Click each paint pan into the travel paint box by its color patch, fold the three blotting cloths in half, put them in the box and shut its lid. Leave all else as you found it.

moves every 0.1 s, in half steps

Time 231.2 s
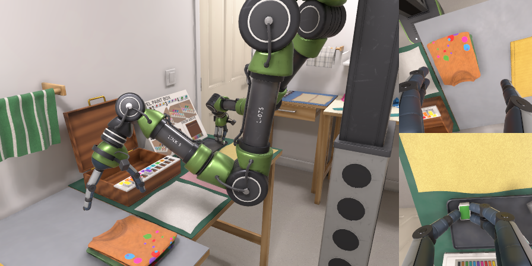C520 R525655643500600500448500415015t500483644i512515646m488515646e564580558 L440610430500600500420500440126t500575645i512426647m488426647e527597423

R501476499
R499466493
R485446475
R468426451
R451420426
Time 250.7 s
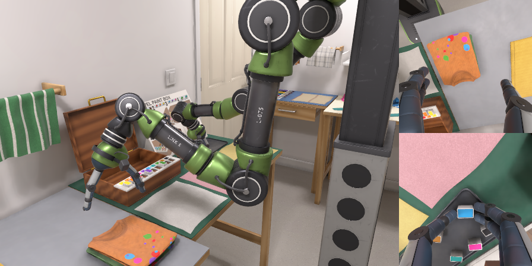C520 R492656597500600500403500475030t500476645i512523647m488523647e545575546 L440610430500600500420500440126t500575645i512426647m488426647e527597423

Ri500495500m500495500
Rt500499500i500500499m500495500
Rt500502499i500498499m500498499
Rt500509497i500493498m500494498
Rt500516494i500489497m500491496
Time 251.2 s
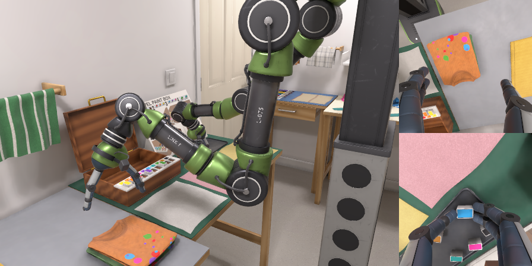C520 R492656597500600500403500475027t500477645i512521646m488520647e545575546 L440610430500600500420500440126t500575645i512426647m488426647e527597423

Rt500517494i500488496m500488496
Ri500488496
Ri500487496
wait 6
R501490499
R501484499
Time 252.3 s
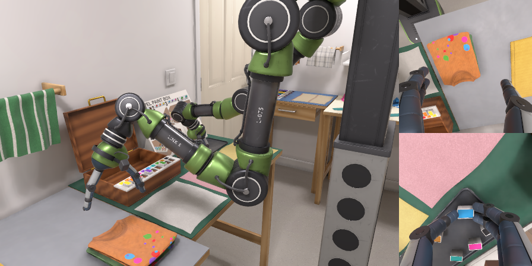C520 R492655597500600500403500475024t500479644i512521646m488520646e545575546 L440610430500600500420500440126t500575645i512426647m488426647e527597423

R501474499
R502468496500498500500
R492460486500484500500
R483456472500470500500
R475452461500458500500
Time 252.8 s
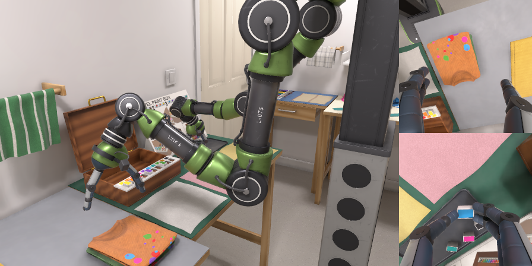C520 R490648594500600500406500465024t500479644i512521646m488520646e547578544 L440610430500600500420500440126t500575645i512426647m488426647e527597423

R472450455500454500500
R472450455500452500500
R472454455500452500500
R472458455500452500500
R472462455500452500500
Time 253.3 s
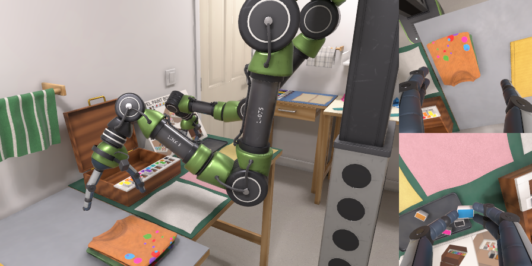C520 R484639585500600500423500436024t500479644i512521646m488520646e549581537 L440610430500600500420500440126t500575645i512426647m488426647e527597423

R471466456500452500500
R472470455500452500500
R471476454500452500500
R472482455500452500500
R471488456500452500500
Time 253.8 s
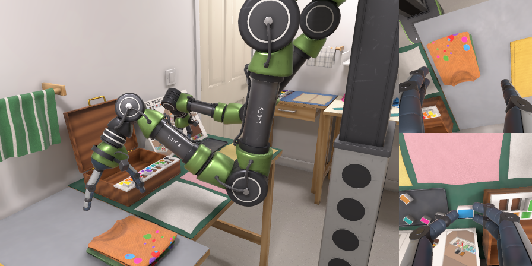C520 R478634577500600500447500415024t500479644i512521646m488520646e550583531 L440610430500600500420500440126t500575645i512426647m488426647e527597423

R471492456500452500500
R471496456500452500500
R472496455499452501500
R472498455499452501500
R472498455500452503500t500514496m500487496
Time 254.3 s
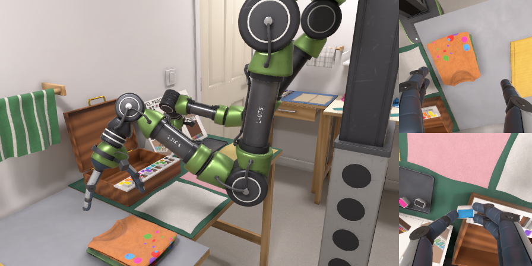C520 R471633567500600499482500402024t500479644i512521646m488520646e551585526 L440610430500600500420500440126t500575645i512426647m488426647e527597423

R471498456501452501500
R472500455501452501500
R471498456500454500500
R472498455500452500500
R471498456499452501500
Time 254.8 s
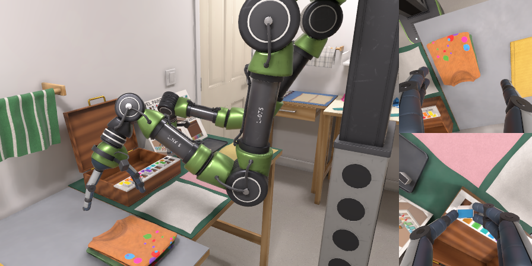C520 R465633559500600500513500401024t500479645i512521646m488520646e551586523 L440610430500600500420500440126t500575645i512426647m488426647e527597423

R472498455499452501500
R473498456499452501500
R473498456500452500500
R471500456501452501500
R471502456501452501500
